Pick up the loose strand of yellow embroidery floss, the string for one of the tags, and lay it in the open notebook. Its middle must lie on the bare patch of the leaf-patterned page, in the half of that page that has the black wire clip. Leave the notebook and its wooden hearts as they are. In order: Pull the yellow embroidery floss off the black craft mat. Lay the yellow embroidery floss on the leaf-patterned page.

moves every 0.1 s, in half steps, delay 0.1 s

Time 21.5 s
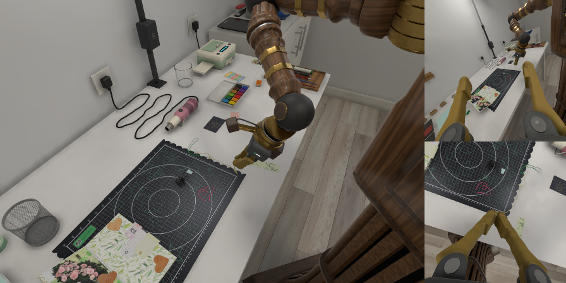C546 R513616345458589517537500593000e536538405 L510555233481506598598510518100e576496169

R422400478502484504500
R425396475502484504500
R428396474499484503500
R430396473499484503500e479462481
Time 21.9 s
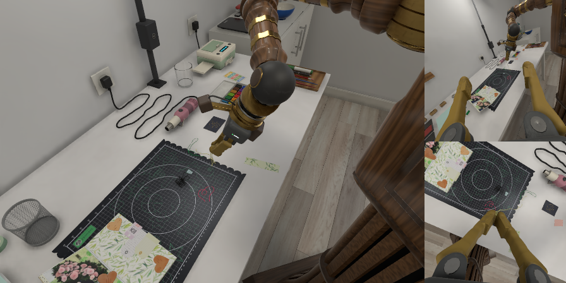C546 R499599341455588513528500596000e537529406 L510555233481506598598510518100e576496169

R429396471499484503500
R426398468502484504500
R422402463502482504500
R420404460502482504500
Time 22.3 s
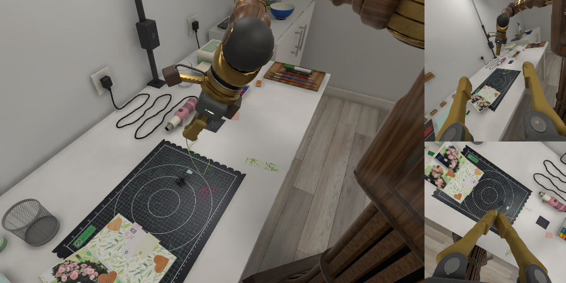C546 R486581335453588508518501598000e535522405 L510555233481506598598510518100e576496169

R420404458499482503500
R419406456499484503500
R416410455500484504500
R415416451500484504500
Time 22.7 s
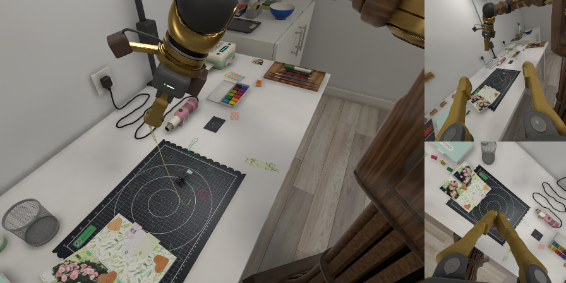C546 R471565328451587503508501600000e530514399 L510555233481506598598510518100e576496169

R412426450500482504500
R416442448500482504500e448488416
R419460451502484504500
R427484455500484504500
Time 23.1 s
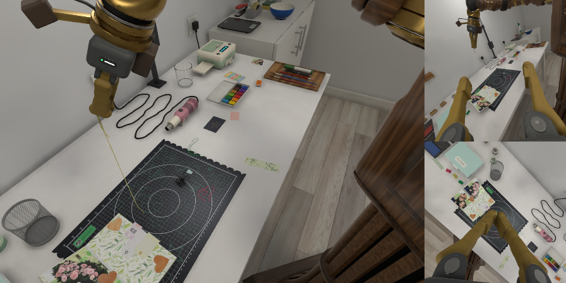C546 R456553319449586498498501600000e524508389 L510555233481506598598510518100e576496169

R435502458500484504500
R444524465500482504500
R453540470502482504500
R464560476502484504500
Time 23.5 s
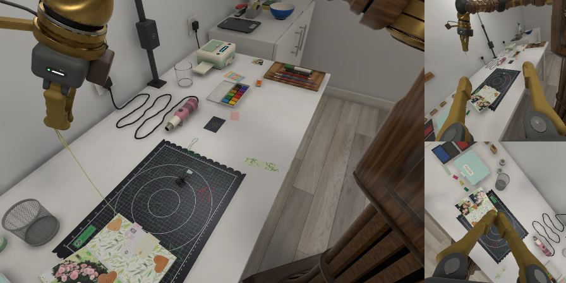C546 R444553312449585493488500599000e519508380 L510555233481506598598510518100e576496169

R473578481499484503500
R483598490499486503500
R491610493499488503500
R497624497
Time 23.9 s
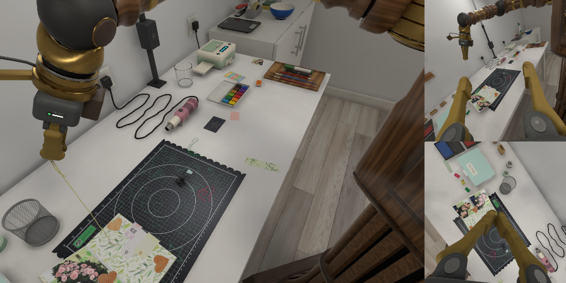C546 R438567308448585489479500598000e516514377 L510555233481506598598510518100e576496169

R502630499
R504634500
R507634501e481578460 Le474518511
R508634503e484582457
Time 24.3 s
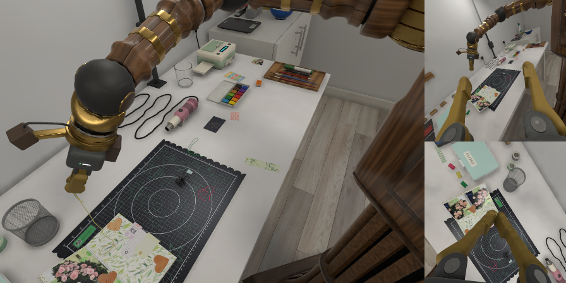C546 R437590308448585488477500597000e514523375 L510555233481507598598510518100e576496169

R506634504
R507634501
R507634501
R509634501
